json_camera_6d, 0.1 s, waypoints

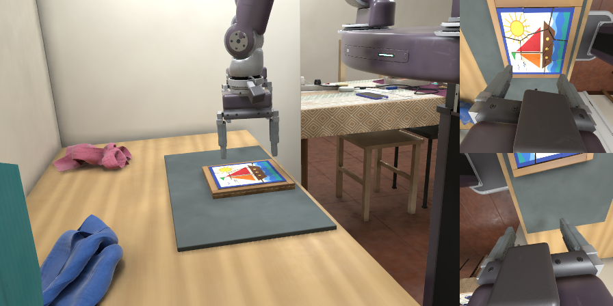R 47 -97 1094, 5 96 29, -98 10 -17, 94. L 40 -5 884, 5 95 30, 100 -5 -2, 94. Base. Camera 345, -5 -95 -29
{"right": {"position": [0.047, -0.097, 1.094], "rotation": [0.187, 0.274, -0.943, -0.981, 0.101, -0.165], "gripper": 0.094}, "left": {"position": [0.040, -0.005, 0.884], "rotation": [0.005, -0.301, 0.953, 0.999, -0.049, -0.021], "gripper": 0.094}, "base": [0.000, 0.000, 0.000]}

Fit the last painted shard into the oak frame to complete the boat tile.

{"right": {"position": [0.047, -0.096, 1.094], "rotation": [0.181, 0.276, -0.944, -0.982, 0.097, -0.160], "gripper": 0.094}, "left": {"position": [0.051, -0.004, 0.814], "rotation": [0.000, -0.299, 0.954, 0.998, -0.053, -0.016], "gripper": 0.094}, "base": [0.000, 0.000, 0.000]}
